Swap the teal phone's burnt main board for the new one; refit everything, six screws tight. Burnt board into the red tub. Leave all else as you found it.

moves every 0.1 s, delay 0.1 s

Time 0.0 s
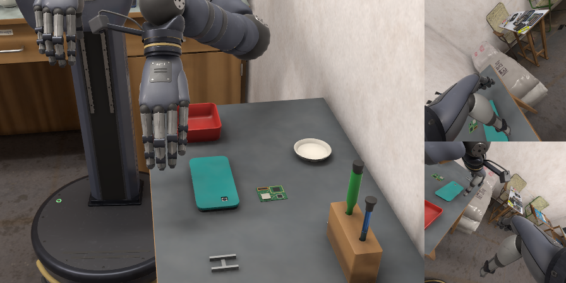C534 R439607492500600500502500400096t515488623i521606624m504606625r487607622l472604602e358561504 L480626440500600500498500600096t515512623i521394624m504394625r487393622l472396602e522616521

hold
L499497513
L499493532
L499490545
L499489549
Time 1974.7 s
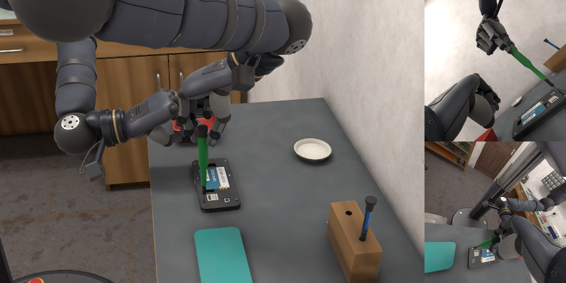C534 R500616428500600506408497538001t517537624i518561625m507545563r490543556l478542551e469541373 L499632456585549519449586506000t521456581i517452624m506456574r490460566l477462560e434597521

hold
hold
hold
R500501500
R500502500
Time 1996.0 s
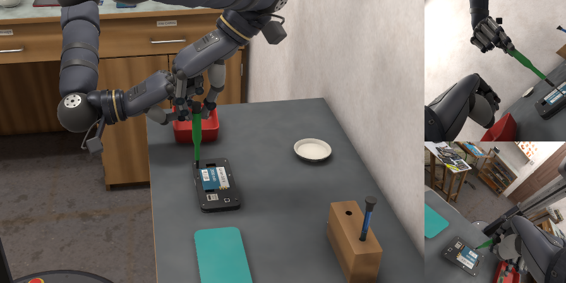C534 R497616446496600501403497477001t515537624i516561625m507545563r490543556l478542551e481540396 L497632474585549519449586506000t521456581i517452624m506456574r490460566l477462560e433597540

hold
hold
R500500501
hold
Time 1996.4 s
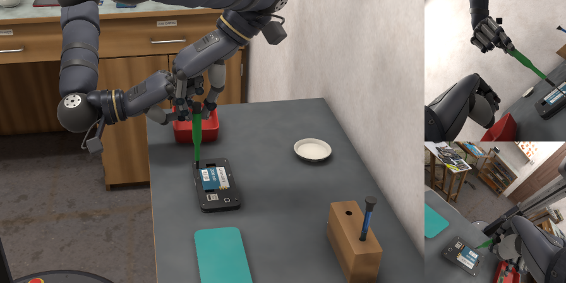C534 R497616446496600501403497477001t516537624i516561625m507545563r490543556l478542551e481540396 L497632474585549519449586506000t521456581i517452624m506456574r490460566l477462560e433597540

R500500500
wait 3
R500500501
hold
hold
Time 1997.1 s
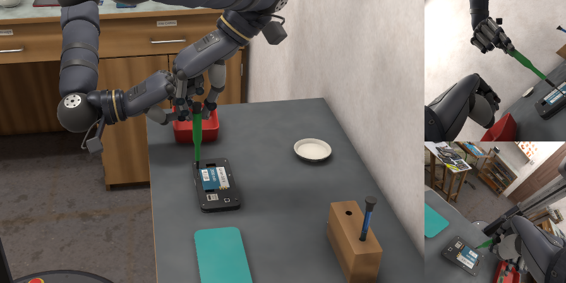C534 R497617446496600501403497477001t516537624i516561625m507545563r490543556l478542551e481540397 L497632474585549519449586506000t521456581i517452624m506456574r490460566l477462560e433597540

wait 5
R500501500
hold
R500501500
hold
hold
R500502500
hold
hold
R500503500500501500500
R500503500500507500500
R500502499500514500500t501518493
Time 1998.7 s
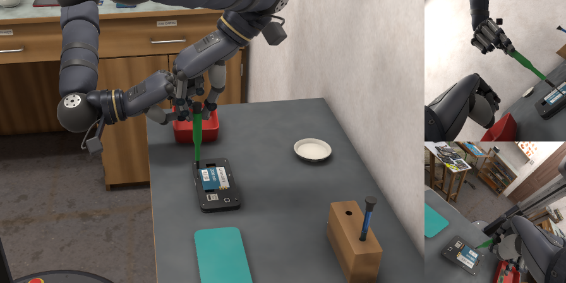C534 R497617446497600501402497478001t516537624i516561625m507545563r490543556l478542551e481541397 L497632474585549519449586506000t521456581i517452624m506456574r490460566l477462560e433597540

R500503498500523500500
R500503498500530500500e492504479
R501502498500534500500
R501502498500535500500
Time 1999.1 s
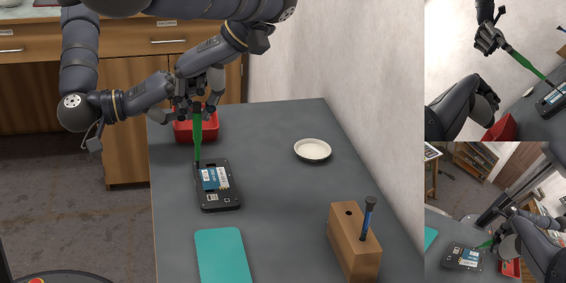C534 R497617446497600502401497514001t515537624i516561625m507545563r490543556l478542551e479542391 L497632474585549519449586506000t521456581i517452624m506456574r490460566l477462560e433597540

R500503498500534500500
R499502498501534500500e484502471
R499502498501534500500
R500503498500533500500
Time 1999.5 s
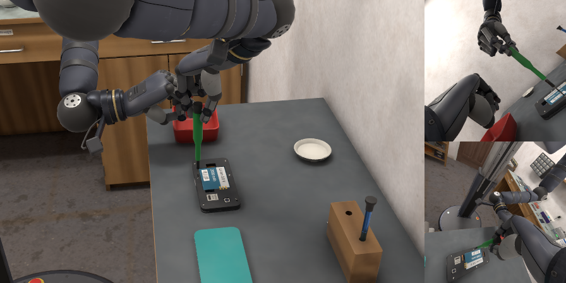C534 R498617445498600503420497560001t515537624i516561625m507545563r490543556l478542551e473543379 L497632474585549519449586506000t521456581i517452624m506456574r490460566l477462560e433597540

R500502498500528500500
R499502498500520500500
R499502499501511500500e494498491
hold
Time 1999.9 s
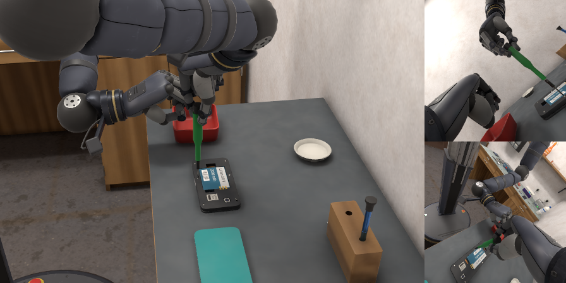C534 R497617445500600503446497584001t515537624i516561625m507545563r490543556l478542551e466544370 L497632474585549519449586506000t521456581i517452624m506456574r490460566l477462560e433597540

hold
hold
R499502499500507500500
R499503499500515500500
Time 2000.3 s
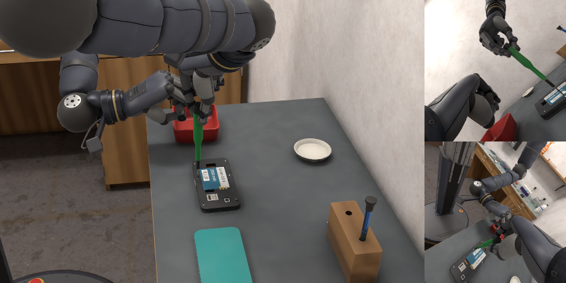C534 R497617445500600504450496587001t515537624i516561625m507545563r490543556l478542551e465543368 L497632474585549519449586506000t521456581i517452624m506456574r490460566l477462560e433597539

R499503498499524500500
R498503498499530501500
R498503498500533500500e484492480
R499503498500534500500
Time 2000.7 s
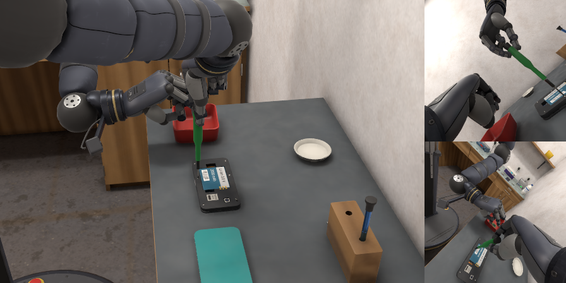C534 R497617445501600503482497598001t515537624i516561625m507545563r490543556l478542551e460542363 L497632474585549519449586506000t521456581i517452624m506456574r490460566l477462560e433597539

R499503499500534500500
R498503500500533500500e484504488
R497503500500533500500e476521489
R497503499500533500500
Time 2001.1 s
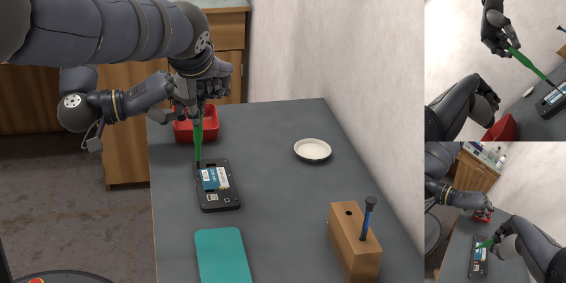C534 R497617445502600502536497593001t515537624i516561625m507545563r490543556l478542551e451542356 L497632474585549519449586506000t521456581i517452624m506456574r490460566l477462560e433597540

R499503499500528500500
R500503500500521500500
R501503500500512500500
hold
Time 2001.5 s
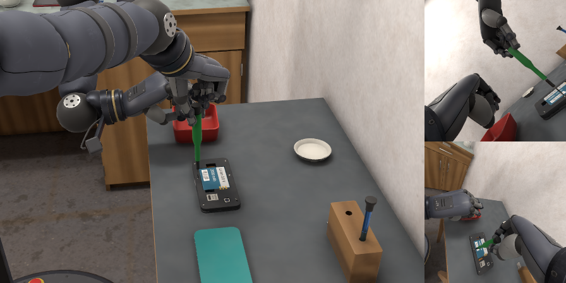C534 R496617445503600502563497578001t515537624i516561625m507545563r490543556l478542551e446549355 L497632474585549519449586506000t521456581i517452624m506456574r490460566l477462560e433597540

R500502499
hold
hold
R500501499t503518493
R500500499
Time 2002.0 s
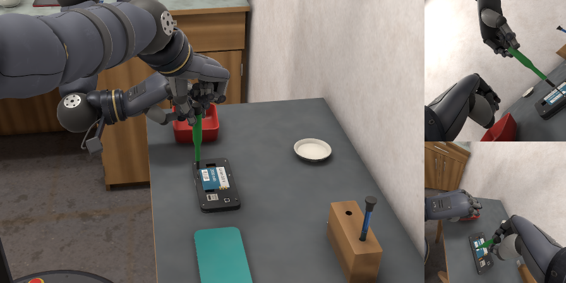C534 R496617444503600502564497577001t515537624i516561625m507545563r490543556l478542551e446549355 L497632474585549519449586506000t521456581i517452624m506456574r490460566l477462560e433597540

R500498500
R500496500500499500500
R500496500500490500500
R499499501499479500500
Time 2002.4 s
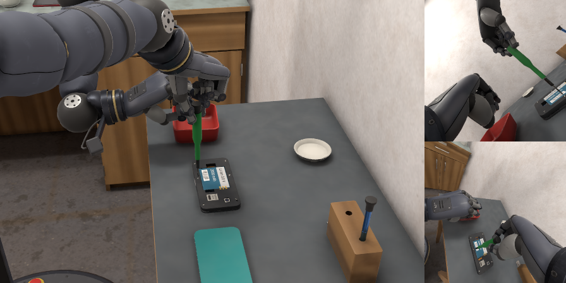C534 R496616444503600502562497579001t516537624i516561625m507545563r490543556l478542551e446549355 L497632474585549519449586506000t521456581i517452624m506456574r490460566l477462560e433597540

R500500501499472499500e520474503
R502500500500469500500
R503499499500468500500
R502499500500466500500
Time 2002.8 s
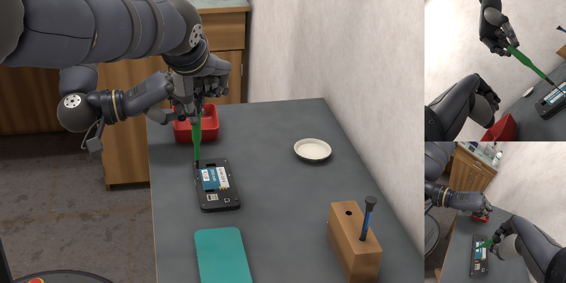C534 R497616444503600502525498597001t516537624i516561625m507545563r490543556l478542551e453540356 L497632474585549519449586506000t521456581i517452624m506456574r490460566l477462560e433597540

R500500501500461500500
R500500502501457500500e520507522
R500499502501452500500
R502499502500447500500
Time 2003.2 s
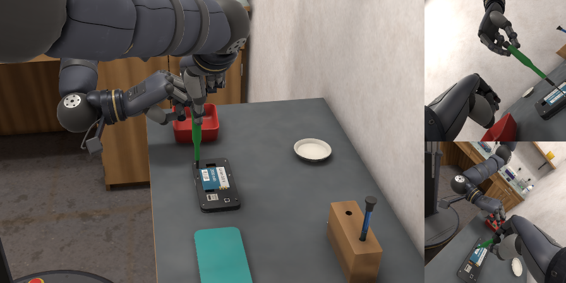C534 R497616444501600504458497591001t516537624i516561625m507545563r490543556l478542551e463541365 L497632474585549519449586506000t521456581i517452624m506456574r490460566l477462560e433597540

R501500502500444501500e532503544
R501499502500443500500
R500500502499443500500e527496548
R499500502499444500500
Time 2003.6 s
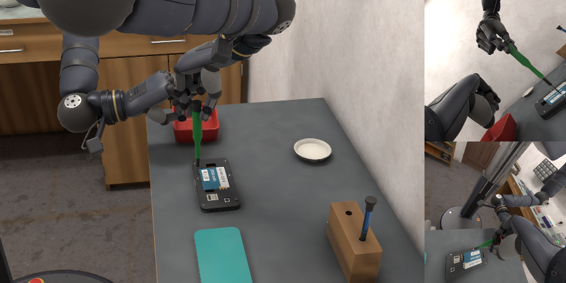C534 R497616445498600504408497540001t516537624i516561625m507545563r490543556l478542551e473542379 L497632474585549519449586506000t521456581i517452624m506456574r490460566l477462560e433598540

R500500501499453499500
R500500500499465499500e511494525
R500501499499480500500
R500502499499492500500
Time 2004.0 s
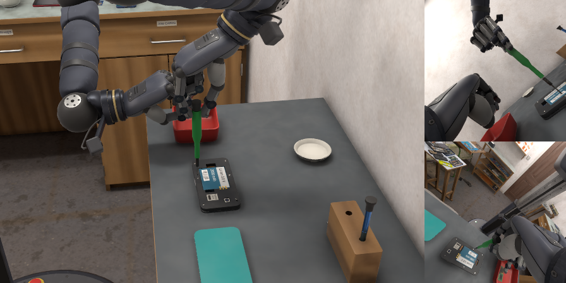C534 R497616446497600502402497480001t516537624i516561625m507545563r490543556l478542551e480540394 L497632474585549519449586506000t521456581i517452624m506456574r490460566l477462560e433597540

hold
R500501500
hold
hold
R500501501
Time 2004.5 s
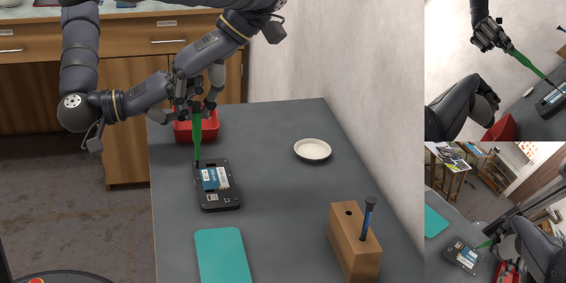C534 R497616445496600501403497476001t516537624i516561625m507545563r490543556l478542551e481540396 L497632474585549519449586506000t521456581i517452624m506456574r490460566l477462560e433598540

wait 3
R500500500
hold
hold
R500501500
R500503500
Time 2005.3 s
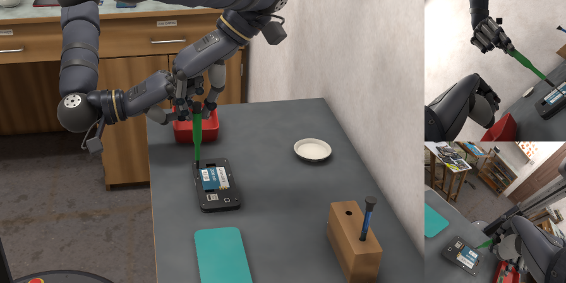C534 R497617446497600501403497477001t516537624i516561625m507545563r490543556l478542551e481540396 L497632474585549519449586506000t521456581i517452624m506456574r490460566l477462560e433598540

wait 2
R500502500
R500503500
hold
R500503500500501500500
R500503500500507500500
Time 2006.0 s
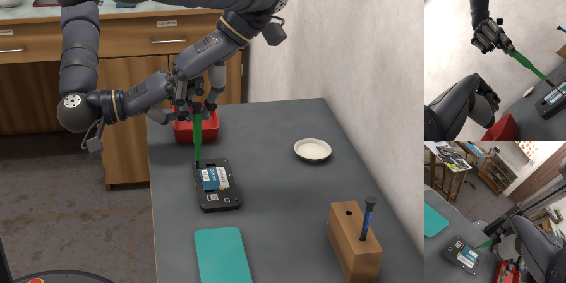C534 R497617446497600501403497477001t516537624i516561625m507545563r490543556l478542551e481540397 L497632474585549519449586506000t521456581i517452624m506456574r490460566l477462560e433598540

R500503499500515500500
R500503498500523500500
R500503498500530500500e491502478
R500503497500534500500
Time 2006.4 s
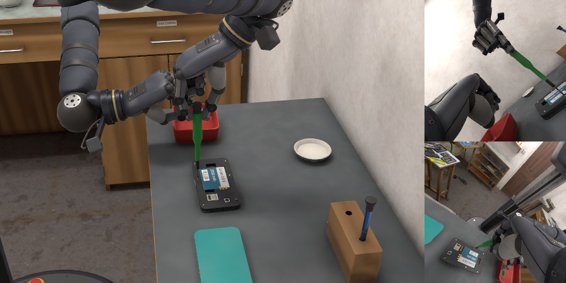C534 R497617446497600502400497496001t515537624i516561625m507545563r490543556l478542551e480542393 L497632474585549519449586506000t521456581i517452624m506456574r490460566l477462560e433598540

R500503498501534500500
R500503498501534500500
R500503498500534500500e484502471
R500503498500534500500
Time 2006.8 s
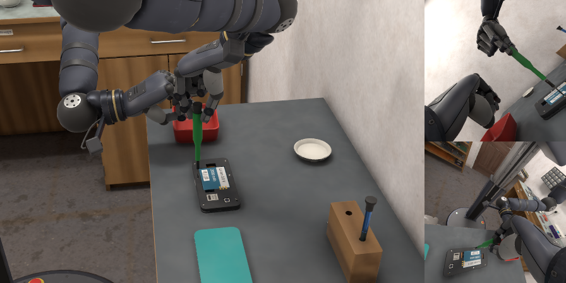C534 R498617445499600503413497549001t515537624i516561625m507545563r490543556l478542551e473543379 L497632474585549519449586506000t521456581i517452624m506456574r490460566l477462560e433597540

R499503498500533500500
R499503498500528500500
R499503498501520500500
R500503499501511500500e494499492
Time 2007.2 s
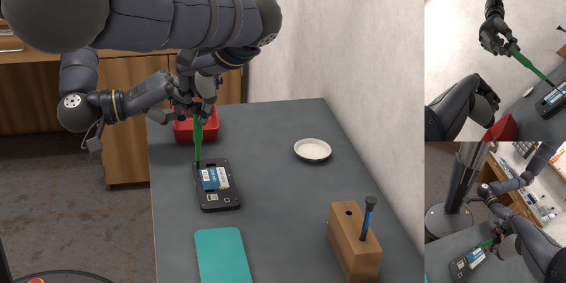C534 R497617445500600503439498579001t515537624i516561625m507545563r490543556l478542551e467543371 L497632474585549519449586506000t521456581i517452624m506456574r490460566l477462560e433598540

hold
R500503500
hold
R499503499500501500500
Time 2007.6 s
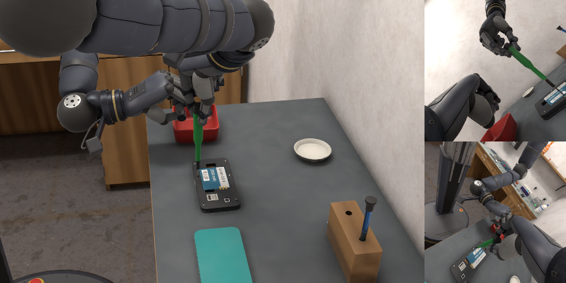C534 R498617445501600504447497585001t515537624i516561625m507545563r490543556l478542551e465542369 L497632474585549519449586506000t521456581i517452624m506456574r490460566l477462560e433597540

R499503499500507500500
R499503499499515501500
R498503498499523501500
R498503498500530500500
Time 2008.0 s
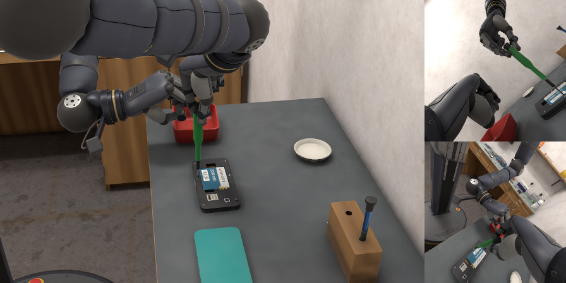C534 R497617445501600503460497592001t515537624i516561625m507545563r490543556l478542551e462542365 L497632474585549519449586506000t521456581i517452624m506456574r490460566l477462560e433597540

R498503498500534500500e484492480
R498504498500534500500
R498504499500533500500
R498504500500533500500e485504489
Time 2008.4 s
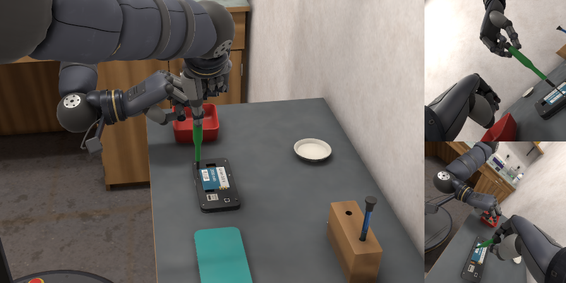C534 R497617444502600502501497600001t515537624i516561625m507545563r490543556l478542551e457539359 L496632474585549519449586506000t521456581i517452624m506456574r490460566l477462560e433598540

R497504501500533501500e477522490
R497504499500533501500e475529493
R499503498500528500500e480524496
R500503499500521499500
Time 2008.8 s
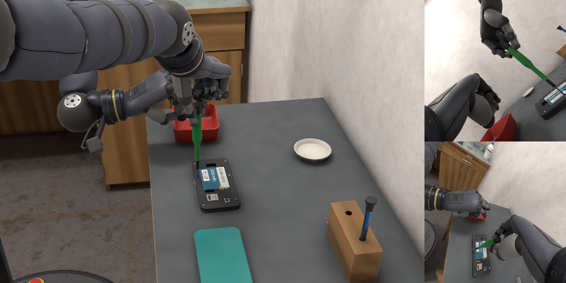C534 R496617445503600501547498588001t515537624i516561625m507545563r490543556l478542551e449545355 L497632474585549519449586506000t521456581i517452624m506456574r490460566l477462560e433597540

R500503500500513500500
hold
hold
hold
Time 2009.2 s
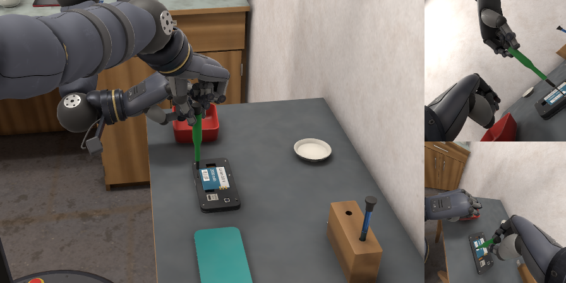C534 R496617445503600501564497577001t515537624i516561625m507545563r490543556l478542551e446550355 L497632474585549519449586506000t521456581i517452624m506456574r490460566l477462560e433597540

R499503499499507500500
R498504500499515500500
R498503501500523500500
R499503500500530500500
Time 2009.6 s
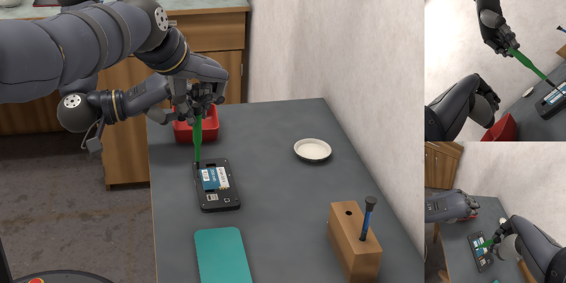C534 R496617444504600500571497570001t515537624i516561625m507545563r490543556l478542551e444553356 L497632474585549519449586506000t521456581i517452624m506456574r490460566l477462560e433597540

R499503500500534500500e496527515
R499503500500535500500
R500503501499535500500
R499503501499534501500
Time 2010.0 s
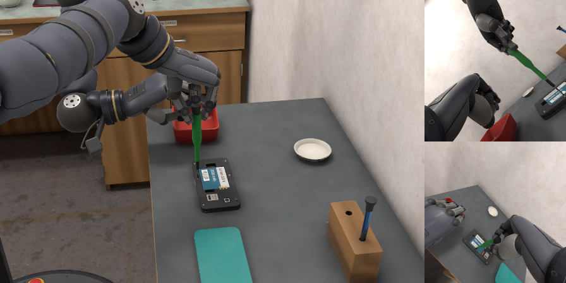C534 R496617445504600500595496531001t515537624i516561625m507545563r490543556l478542551e442563361 L496632474585549519449586506000t521456581i517452624m506456574r490460566l477462560e433598540

R499503501500534501500
R499503500499534500500e505523532
R499503501499528500500
R499503501499520500500
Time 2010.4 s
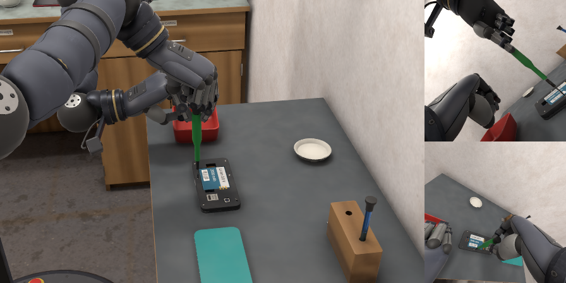C534 R496617445503600498598497482001t515537624i516561625m507545563r490543556l478542551e444574373 L497632474585549519449586506000t521456581i517452624m506456574r490460566l477462560e433597540

R499503500499511501500
hold
hold
R500502499500500500500
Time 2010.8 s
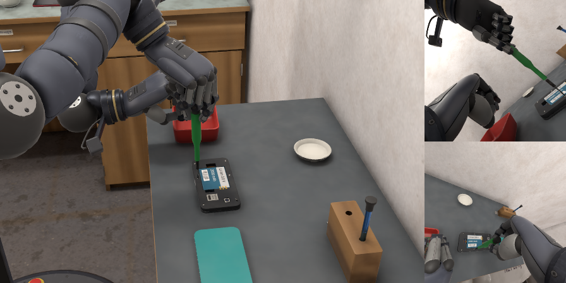C534 R496617445502600497593497464001t515537624i516561625m507545563r490543556l478542551e445578379 L497632474585549519449586506000t521456581i517452624m506456574r490460566l477462560e433597540

R500500499
R500498499
R500496500500498501500
R500497500500489501500
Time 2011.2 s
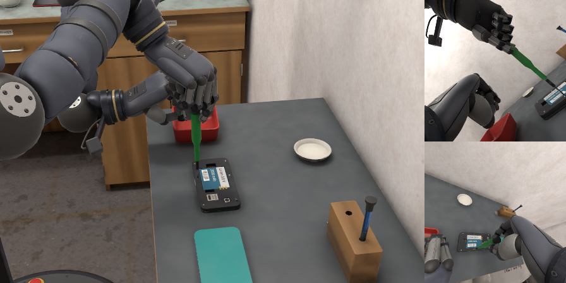C534 R496617445502600497593497464001t516537624i516561625m507545563r490543556l478542551e445578379 L497632474585549519449586506000t521456581i517452624m506456574r490460566l477462560e433597540

R500499499500476500500
R500500499500461500500e497472462
R501500498500450500500
R501500498500445500500
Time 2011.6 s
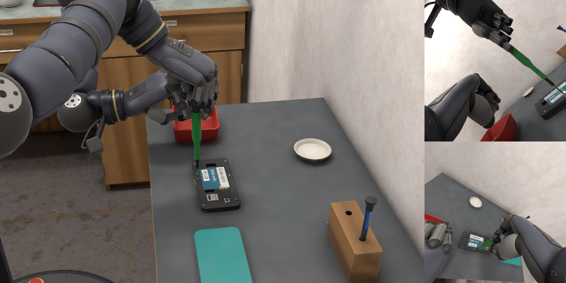C534 R496616445502600497600498506001t516537624i516561625m507545563r490543556l478542551e444567365 L497632474585549519449586506000t521456581i517452624m506456574r490460566l477462560e433598540

R500499499501444501500e501454467
R500499500501449501500
R501499500501455500500
R501499500501459500500e522461496
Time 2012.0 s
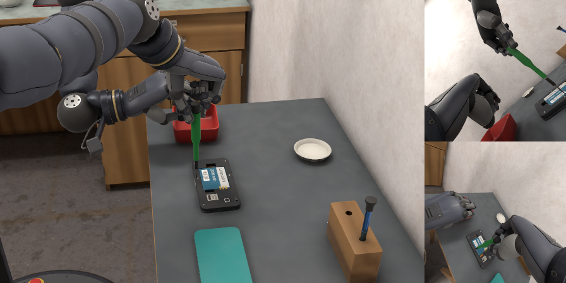C534 R496616445503600499573499569001t516537624i516561625m507545563r490543556l478542551e445553356 L497632474585549519449586506000t521456581i517452624m506456574r490460566l477462560e433597540

R502499499501463500500
R503499499501467500500
R502500500501468501500
R501499500500464500500
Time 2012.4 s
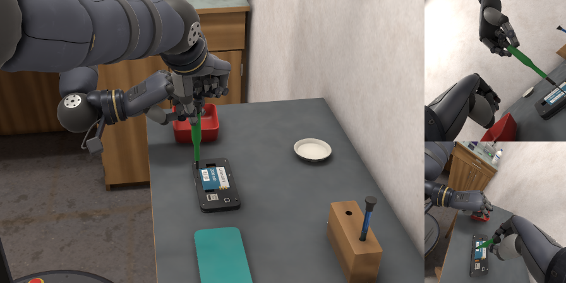C534 R496616444503600501526498597001t516537624i516561625m507545563r490543556l478542551e453540356 L497632474585549519449586506000t521456581i517452624m506456574r490460566l477462560e433597540

R501499501500459500500e519503518
R500500502501455501500
R501499502501450501500
R501500502500445500500e531503540
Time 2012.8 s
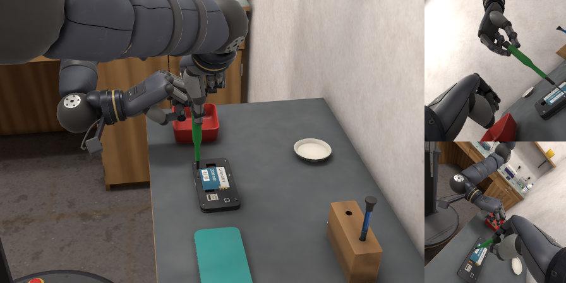C534 R497616444501600503460498592001t516537624i516561625m507545563r490543556l478542551e464542367 L497632474585549519449586506000t521456581i517452624m506456574r490460566l477462560e433597540

R501500502500444500500
R501500502500444500500e530497547
R500500502499443500500
R500499501499446499500
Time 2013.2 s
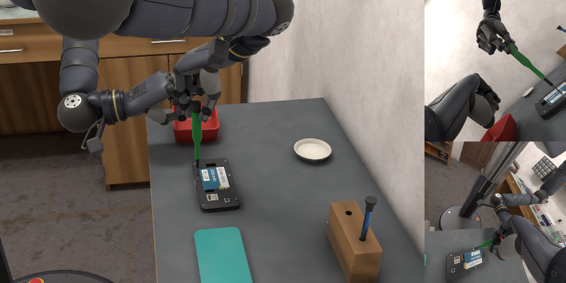C534 R497616445499600504410497543001t516537624i516561625m507545563r490543556l478542551e474542381 L497632474585549519449586506000t521456581i517452624m506456574r490460566l477462560e433597540

R500500501499457499500e514494532
R500501500499471499500
R500501499499485500500
hold
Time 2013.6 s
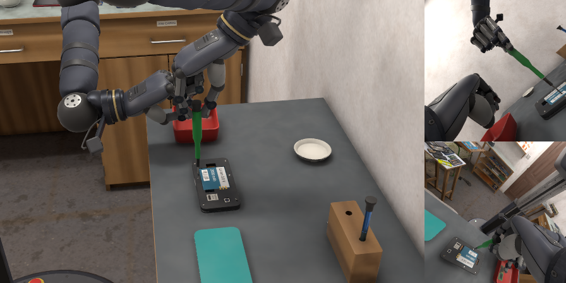C534 R497616446497600502402498478001t516537624i516561625m507545563r490543556l478542551e481540395 L497632474585549519449586506000t521456581i517452624m506456574r490460566l477462560e433598540

R500501500
R500501500
hold
hold
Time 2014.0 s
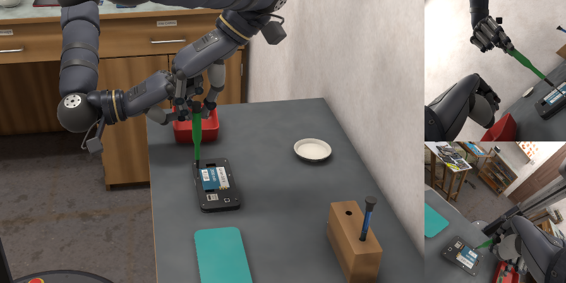C534 R497616445497600502403497476001t516537624i516561625m507545563r490543556l478542551e481540396 L497632474585549519449586506000t521456581i517452624m506456574r490460566l477462560e433598540

R500501500
hold
hold
hold
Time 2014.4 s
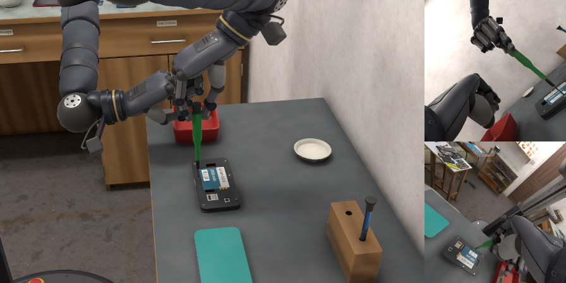C534 R497617445497600502403497476001t516537624i516561625m507545563r490543556l478542551e481541396 L497632474585549519449586506000t521456581i517452624m506456574r490460566l477462560e433598540

R499500501
hold
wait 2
R500501500
R500502500t501518493
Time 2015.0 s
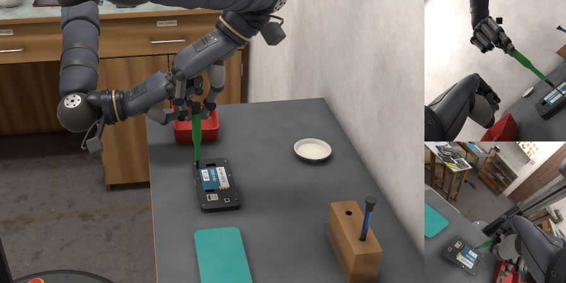C534 R497617446497600502403497476001t516537624i516561625m507545563r490543556l478542551e481541396 L497632474585549519449586506000t521456581i517452624m506456574r490460566l477462560e433598540

hold
hold
R500502500
R500503500
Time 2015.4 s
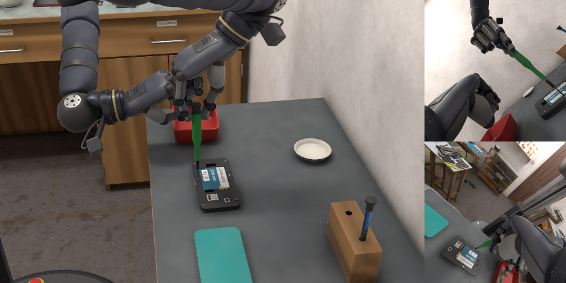C534 R497617446497600502403497476001t515537624i516561625m507545563r490543556l478542551e481541396 L497632474585549519449586506000t521456581i517452624m506456574r490460566l477462560e433598540

hold
R500503499500501500500
R500503499500507500500
R500503500500514500500
R500503499500523500500e494503485
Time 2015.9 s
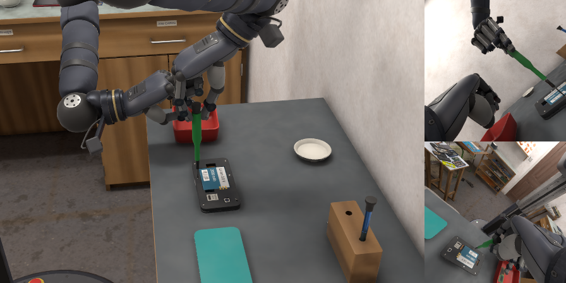C534 R497617446497600502401497486001t514537624i516561625m507545563r490543556l478542551e480542394 L497632474585549519449586506000t521456581i517452624m506456574r490460566l477462560e433598540

R501503498500530500500
R501503498500534500500
R500503498500535500500t505518494e487504473
R500503498500534500500
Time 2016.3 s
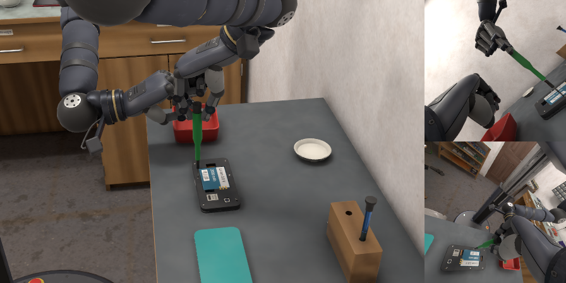C534 R497617446498600503404498527001t513537624i516561625m507545563r490543556l478542551e477543387 L497632474585549519449586506000t521456581i517452624m506456574r490460566l477462560e433597540

R500503498500534499500
R499503499501534500500
R499503499501533500500e482500472
R500503498500528500500
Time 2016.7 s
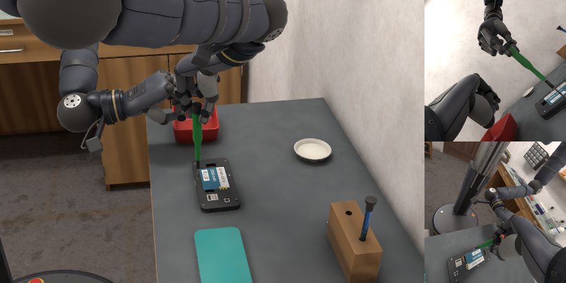C534 R497617445500600504428498569001t514536624i516561624m507545563r490543556l478542551e470544376 L497632474585549519449586506000t521456581i517452624m506456574r490460566l477462560e433597540

R500503498500520500500
R500503500500511500500
hold
hold
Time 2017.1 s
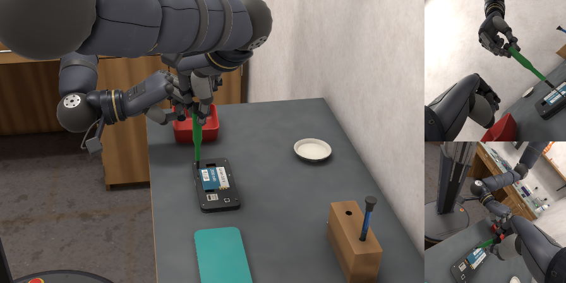C534 R497617445501600503447498585001t515536624i516561624m507545563r490543556l478542551e465543369 L497632474585549519449586506000t521456581i517452624m506456574r490460566l477462560e433598540

R500503499
hold
R500501499
R500500499
R500498499
